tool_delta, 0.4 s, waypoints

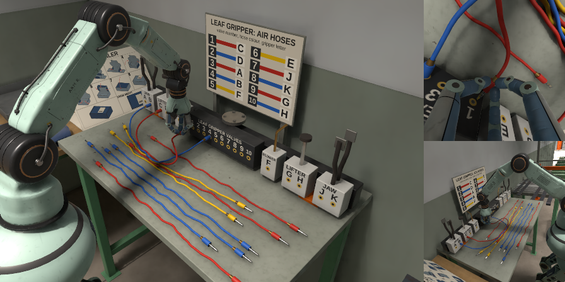R -124 692 1139, -1 100 0, -81 0 59, 8, tips 0 -15 145, 8 5 144, -9 6 144. Base. Camera 752, 0 54 84, 100 0 0

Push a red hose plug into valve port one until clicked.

R496499500501498505492t500513495i488492492m512492492 B500500500
